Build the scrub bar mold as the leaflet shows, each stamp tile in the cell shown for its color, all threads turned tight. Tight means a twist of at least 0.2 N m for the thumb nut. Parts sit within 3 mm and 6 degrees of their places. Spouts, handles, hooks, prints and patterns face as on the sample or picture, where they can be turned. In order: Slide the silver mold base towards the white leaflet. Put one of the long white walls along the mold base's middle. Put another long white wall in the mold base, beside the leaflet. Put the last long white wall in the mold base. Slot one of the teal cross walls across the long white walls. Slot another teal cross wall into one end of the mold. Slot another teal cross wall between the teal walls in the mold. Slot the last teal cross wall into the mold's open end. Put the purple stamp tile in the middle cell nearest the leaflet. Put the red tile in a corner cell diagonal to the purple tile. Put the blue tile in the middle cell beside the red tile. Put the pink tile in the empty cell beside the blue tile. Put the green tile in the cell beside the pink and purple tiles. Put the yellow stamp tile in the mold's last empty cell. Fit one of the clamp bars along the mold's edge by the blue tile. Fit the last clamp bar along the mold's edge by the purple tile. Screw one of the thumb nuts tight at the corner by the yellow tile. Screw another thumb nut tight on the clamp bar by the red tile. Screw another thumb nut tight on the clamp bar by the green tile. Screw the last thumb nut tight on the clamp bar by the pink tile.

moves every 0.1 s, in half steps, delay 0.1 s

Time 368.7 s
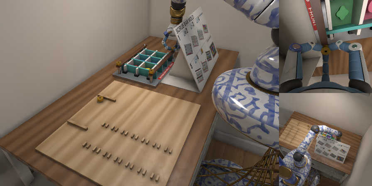C536 R545617508500600500469500595018t500483632i516508632m486508632e548515436

R498494500500552500500
R498494500500552500500e488512493
R496494501500550500500
R496494501500550500500t500513491i479492485m514489488
R496494501500552500500
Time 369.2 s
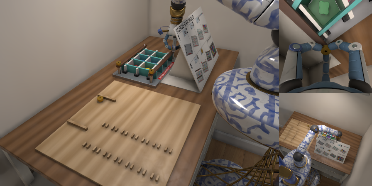C536 R545617507500600500518500598018t500483632i517506632m487510632e545518434

R498494500500552500500
R500494500500552500500i480496486m514485486
R502494500500552500500e490512494
R500494500500552500500i479499486m513482486
R500494500500552500500
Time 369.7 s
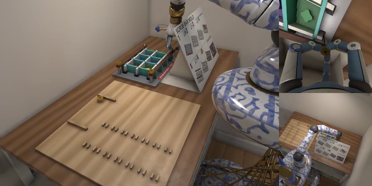C536 R545617508500600500563500578018t500484631i516503632m488513632e543520433

R502494500500550502500
R502494500500538502500t500512492i478501486m512480485
R502494500500526500500
R502494500500520500500i478502486m511478485
R501494498500518500500
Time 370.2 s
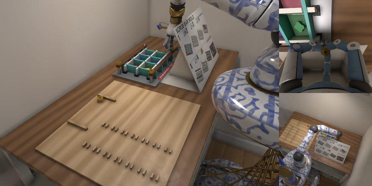C536 R545617508500600500588500548018t500484631i516502631m488514632e542522433

R502498500500498500500i477503486m510477485
hold
Ri477504486m510477485
hold
R501498498i477505486m510476484
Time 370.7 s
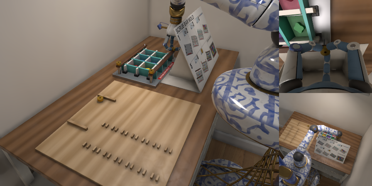C536 R545617508500600500588500547017t500483631i515503631m487513632e542522433

Rt500510494i480501488m512481486
Rt500504498i493499496m506493496
Rt500499500i500499500m501500500
Rt500499500i501501500m499500500
Rt500498500m498500500
Rt500498499i500503499m497500500
Rt500496500i502504499m495501500
Rt500495500i505507500m493500500
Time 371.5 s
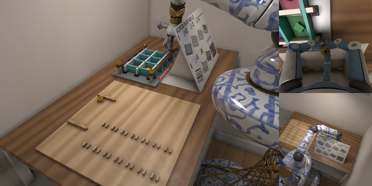C536 R545617508500600500589500546023t500480632i519502632m486515632e542522433

Rt500497501i505508500m495498500
Ri502507501
Ri499504501m499498500
Rm499499500
hold
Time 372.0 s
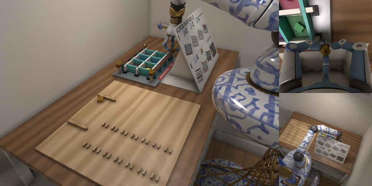C536 R545617508500600500589500546032t500476632i522512632m480513633e542522433

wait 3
R498500500
hold
hold
R500482500
R497464495t500498500i501501500m499500500
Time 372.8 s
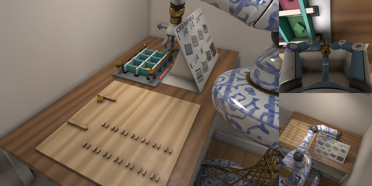C536 R545616508500600500589500546032t500476632i521512633m479512633e542522433

R478462474500496500500
R456470453500492500500
R440482436500488500500e473480438
R432490428500486500500e472486433
R428496422500486498500e476488434
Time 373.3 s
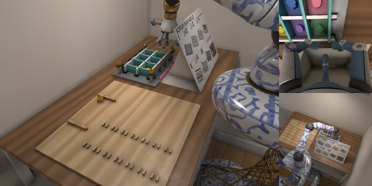C536 R534608496499600501585500552034t500474632i522513633m478512633e539515423

R428498422498486500500e481488435
R428500422498486500500
R429500424498486500500
R427500425500486500500
R427498425500488500500
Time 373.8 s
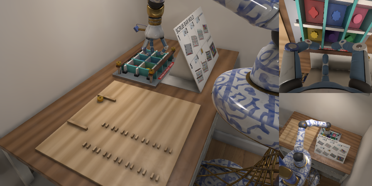C536 R514608475500600500577500564034t500474632i522513633m478512633e533512404

R429498424498488500500e489506445
R429500424498486500500
R429500424500486500500
R429500424500486500500
R429502424500486500500
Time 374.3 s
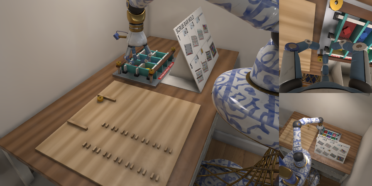C536 R494608453500600501568500573034t500474632i522513633m478512633e531513389

R429504424498486500500e493520463
R429506424498486500500
R427508425500486502500
R429512426500486502500
R429516426500486500500
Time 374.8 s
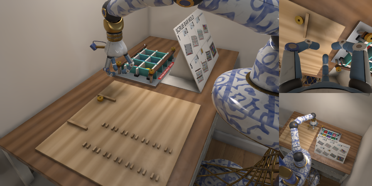C536 R474610432500600501558500582035t500474632i522513633m478512633e529518379

R432522430500486500500
R437530435499488502500e486548491
R451536448499490502500
R465540463499492502500
R481536480
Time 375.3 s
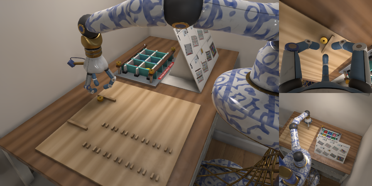C536 R457618415500600500548500588035t500474632i522513633m478512633e526530376

R492526494
R498512499
R500504502500500500500
hold
hold
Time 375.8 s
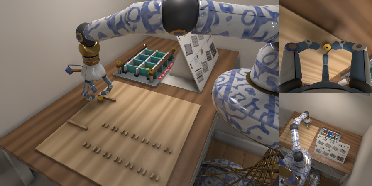C536 R456623413500600500547500588035t500474632i522513633m478512633e525535377

R505508497500498500500
R509516494500496500500
R507524496
R504528499
R500524500
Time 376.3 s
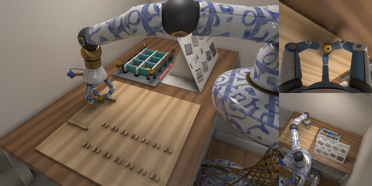C536 R457627412500600500546500589035t500474632i522513633m478512633e525535376

R500516500
hold
R500502500
Rt500503500i497498500m502499500
Rt500506500i495497500m504498500
hold
